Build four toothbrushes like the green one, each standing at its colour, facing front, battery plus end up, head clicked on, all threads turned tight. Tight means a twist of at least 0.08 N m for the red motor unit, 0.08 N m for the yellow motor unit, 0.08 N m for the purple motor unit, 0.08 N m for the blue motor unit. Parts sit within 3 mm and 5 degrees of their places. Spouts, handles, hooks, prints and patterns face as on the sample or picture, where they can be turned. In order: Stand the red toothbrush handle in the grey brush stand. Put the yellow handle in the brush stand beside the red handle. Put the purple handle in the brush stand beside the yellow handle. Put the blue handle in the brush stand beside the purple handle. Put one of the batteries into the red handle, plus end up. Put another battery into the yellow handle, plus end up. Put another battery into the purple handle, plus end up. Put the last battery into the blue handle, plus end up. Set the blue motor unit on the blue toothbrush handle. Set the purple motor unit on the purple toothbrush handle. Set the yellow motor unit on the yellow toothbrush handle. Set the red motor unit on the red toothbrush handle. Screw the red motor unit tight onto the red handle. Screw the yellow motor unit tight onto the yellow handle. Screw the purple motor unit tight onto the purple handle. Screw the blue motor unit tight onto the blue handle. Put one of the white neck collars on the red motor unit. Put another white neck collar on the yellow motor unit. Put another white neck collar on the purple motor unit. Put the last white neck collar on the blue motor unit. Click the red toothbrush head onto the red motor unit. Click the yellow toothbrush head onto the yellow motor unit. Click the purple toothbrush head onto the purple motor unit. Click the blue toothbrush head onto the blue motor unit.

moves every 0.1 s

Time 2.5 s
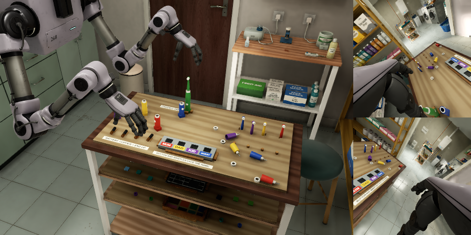C535 R459666470500600500594500465096t515488623i526605624m505606625r484606622l460602603e371665469 L513654582500600500406500535096t515512623i526395624m505394625r484394622l460398603e436663599

hold
R500498500 L500498500
R500492500e500492500 L500492500e500492500
R500485500e499484500 L500485500e499484500
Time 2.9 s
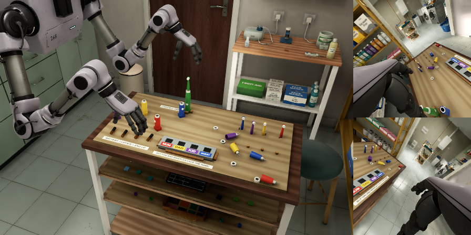C535 R458663470500600500594500465096t515488623i526605624m505606625r484606622l460602603e371664469 L512651582500600500406500535096t515512623i526395624m505394625r484394622l460398603e436662599

R500478500e500478500 L500478500e500478500
R500474500e503477498 L500474500e503476499
R500472500e504476498 L500472500e504475499
R501476499e501477499 L501476500e501477499
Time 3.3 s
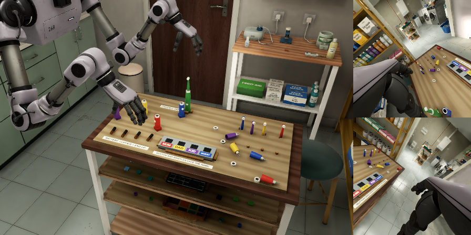C535 R459653470500600500594500465096t515488623i526605624m505606625r484606622l460602603e372654468 L513641582500600500406500535096t515512623i526395624m505394625r484394622l460398603e437653598

R500478500e500478500 L500478500e500478500
R500478500e500478500 L500479500e500478500
R500480500e499479501 L500480500e499479500
R500479500e499478500 L500479500e499479500
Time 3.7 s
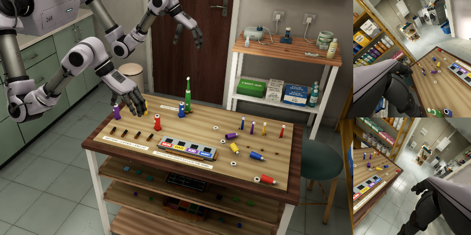C535 R459644470500600500594500465096t515488623i526605624m505606625r484606622l460602603e372645468 L512632582500600500406500535096t515512623i526395624m505394625r484394622l460398603e437644598

R500478500e500478500 L500477500e500478500
R500478500e500478500 L500478500e500478500
R500483500e497480502 L500483500e496480501
R500491500e496486503 L500491500e495487501
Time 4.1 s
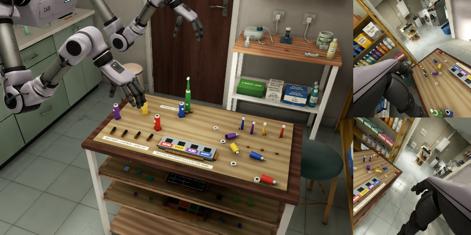C535 R459636470500600500594500465096t515488623i526605624m505606625r484606622l460602603e371636469 L513624582500600500406500535096t515512623i526395624m505394625r484394622l460398603e437635598

hold
hold
hold
hold
hold
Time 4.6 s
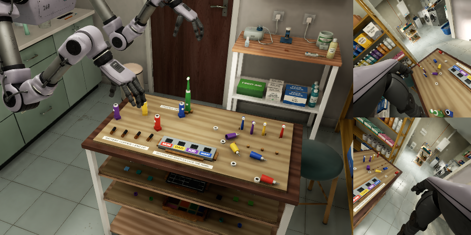C535 R459636470500600500594500465096t515488623i526605624m505606625r484606622l460602603e371635469 L513624582500600500406500535096t515512623i526395624m505394625r484394622l460398603e436633599

B501502500
L500500500 B504506500
B508512500
B512519500
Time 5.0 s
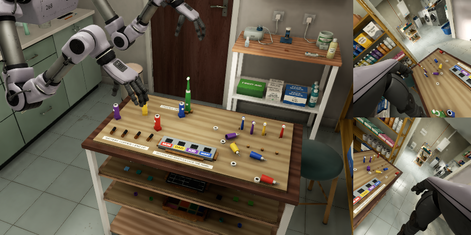C535 R462636472500600500594500465096t515488623i526605624m505606625r484606622l460602603e373635471 L515624584500600500406500535096t515512623i526395624m505394625r484394622l460398603e438633600

B517526499
B521532499
B524536499
B527541500
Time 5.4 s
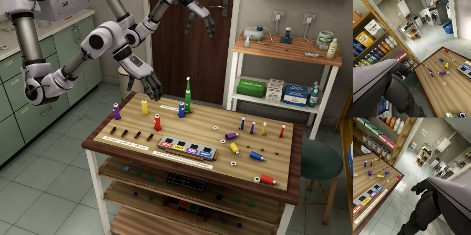C535 R474636482500600500594500465096t515488623i526605624m505606625r484606622l460602603e384635479 L529624593500600500406500535096t515512623i526395624m505394625r484394622l460398603e450633609

B530546500
B533551499
B536555499
B538558499
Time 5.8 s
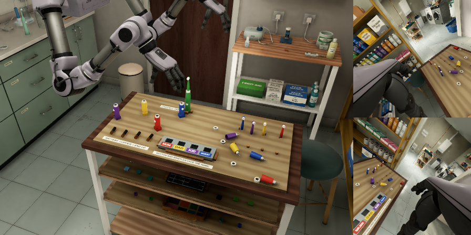C535 R495636497500600500594500465096t515488623i526605624m505606625r484606622l460602603e404635494 L549624608500600500406500535096t515512623i526395624m505394625r484394622l460398603e470633623

B540560499
B541562499
B541563499
B541563499
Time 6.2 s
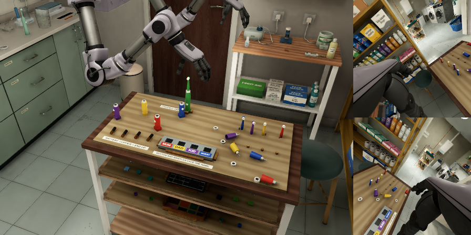C535 R519636515500600500594500465096t515488623i526605624m505606625r484606622l460602603e428635512 L574624626500600500407500536096t515512623i526395624m505394625r484394622l460398603e494633641

R499500500 B542564499
B541563499
B541563499
B539559499
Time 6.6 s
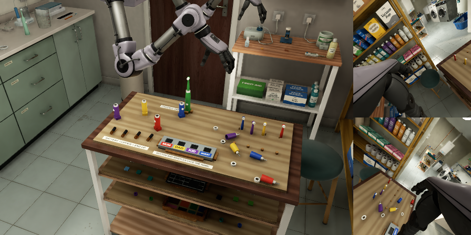C535 R544636533500600500593500464096t515488623i526605624m505606625r484606622l460602603e453635530 L599624643500600500407500536096t515512623i526395624m505394625r484394622l460398603e520633659

B537557499
B534553499
B533550500
B530545500
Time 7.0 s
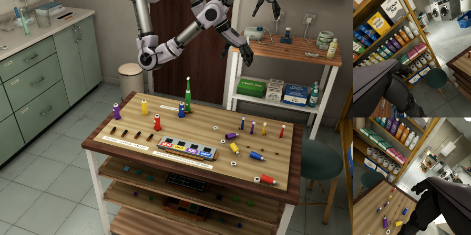C535 R565636548500600500593500464096t515488623i526605624m505606625r484606622l460602603e474635546 L620624658500600500407500536096t515512623i526395624m505394625r484394622l460398603e541633674

B527540499
B522535499
B519530500
B515523500
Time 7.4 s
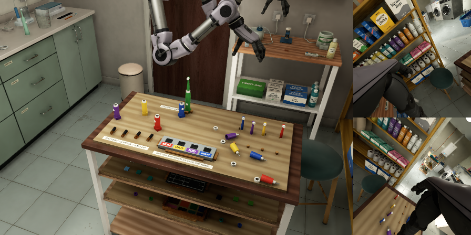C535 R578636557500600500593500464096t515488623i526605624m505606625r484606622l460602603e489635556 L634624668500600500407500536096t515512623i526395624m505394625r484394622l460398603e556633685

B511517500
B507511499
hold
hold
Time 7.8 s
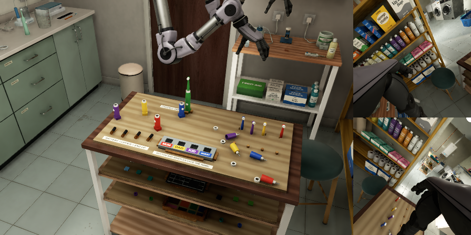C535 R582636560500600500593500464096t515488623i526605624m505606625r484606622l460602603e494635560 L637624670500600500407500536096t515512623i526395624m505394625r484394622l460398603e561633688

hold
hold
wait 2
Rr501492501l500499501
Rr503462496l504480506
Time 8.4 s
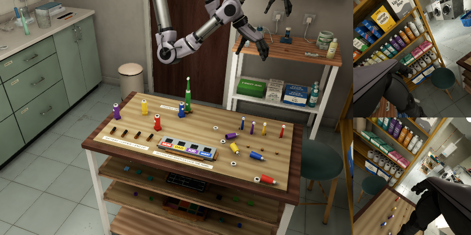C535 R582636560500600500593500464096t515488623i526605624m505606625r484604622l460602603e494635560 L637624670500600500407500536096t515512623i526395624m505394625r484394622l460398603e561633688

Rr505438470l511449497
Rr504448450l512440470
Rr501475455l507461452
Rr500496475l502487464
